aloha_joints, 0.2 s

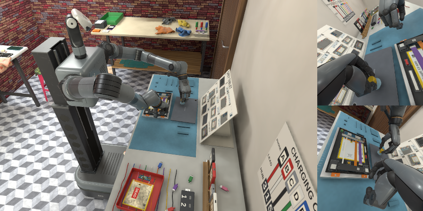R joints 112 53 -131 125 48 -16 66, 469 -12 74, -7 -7 -99, 55 83 -10, 12, tips 18 27 108, 26 66 109, 6 44 75, -13 40 67. L joints 38 55 -37 98 86 -61 -31, 602 178 60, 1 -5 -100, -43 90 -5, 14, tips 17 -29 124, 25 -59 125, 6 -58 124, -14 -43 56. Torso joints 620. Base. Camera 608 -926 950, -12 75 -65, 99 14 -1
[0.657, 0.964, -0.643, 1.705, 1.498, -1.067, -0.532, 0.14, 0.017, -0.029, 0.124, 0.025, -0.059, 0.125, 0.006, -0.058, 0.124, -0.014, -0.043, 0.056, 1.960, 0.927, -2.281, 2.185, 0.833, -0.283, 1.154, 0.12, 0.018, 0.027, 0.108, 0.026, 0.066, 0.109, 0.006, 0.044, 0.075, -0.013, 0.040, 0.067, 0.620, 0.000, 0.000, 0.000]

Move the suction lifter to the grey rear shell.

[0.656, 0.965, -0.642, 1.705, 1.499, -1.067, -0.533, 0.00, 0.022, -0.063, 0.109, 0.023, -0.038, 0.116, 0.006, -0.044, 0.117, -0.014, -0.043, 0.056, 2.027, 0.831, -2.337, 2.145, 0.889, -0.152, 1.037, 0.12, 0.017, 0.027, 0.108, 0.026, 0.066, 0.109, 0.006, 0.044, 0.076, -0.013, 0.040, 0.067, 0.620, 0.000, 0.000, 0.000]
